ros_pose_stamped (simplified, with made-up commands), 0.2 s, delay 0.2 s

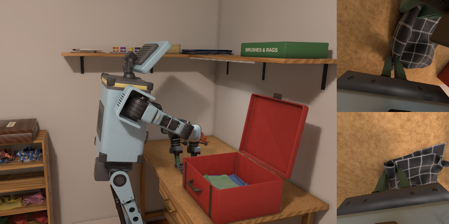R 458 45 15, 0 -8 -100, 6 -100 8, 27. L 343 50 18, 2 -31 -95, 8 -95 31, 9. Base. Camera -305 -1677 767, 31 93 -21, 95 -31 2
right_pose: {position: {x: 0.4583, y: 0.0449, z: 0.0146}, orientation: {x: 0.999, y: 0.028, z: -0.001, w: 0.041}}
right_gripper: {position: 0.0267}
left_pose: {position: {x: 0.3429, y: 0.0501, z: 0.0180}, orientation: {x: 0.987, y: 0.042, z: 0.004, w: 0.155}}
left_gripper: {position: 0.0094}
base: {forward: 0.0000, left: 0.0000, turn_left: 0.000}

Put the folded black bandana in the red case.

right_pose: {position: {x: 0.4588, y: 0.0401, z: 0.0139}, orientation: {x: 0.998, y: 0.028, z: -0.002, w: 0.053}}
right_gripper: {position: 0.0169}
left_pose: {position: {x: 0.3431, y: 0.0501, z: 0.0174}, orientation: {x: 0.987, y: 0.041, z: 0.004, w: 0.154}}
left_gripper: {position: 0.0051}
base: {forward: 0.0002, left: -0.0001, turn_left: 0.000}
